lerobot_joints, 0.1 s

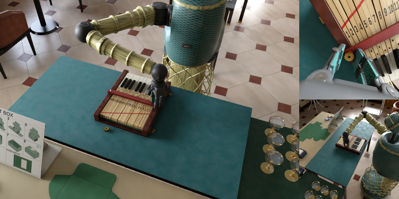R joints 98 41 79 121 -87 -83 -50, 608 -79 894, -1 -2 -100, -77 -63 1, 34. Torso joints 587. Base. Camera 1642 158 2050, -66 -18 -73, -28 96 2
{"j1.pos": 98.3, "j2.pos": 40.9, "j3.pos": 79.2, "j4.pos": 120.8, "j5.pos": -87.1, "j6.pos": -83.2, "j7.pos": -50.2, "grip.pos": 30, "t1.pos": 587.3, "forward.pos": 0.0, "left.pos": 0.0, "turn_left.pos": 0.0}

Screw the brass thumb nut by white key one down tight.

{"j1.pos": 98.3, "j2.pos": 41.0, "j3.pos": 79.3, "j4.pos": 120.9, "j5.pos": -87.5, "j6.pos": -83.3, "j7.pos": -76.1, "grip.pos": 30, "t1.pos": 586.4, "forward.pos": 0.0, "left.pos": 0.0, "turn_left.pos": 0.0}
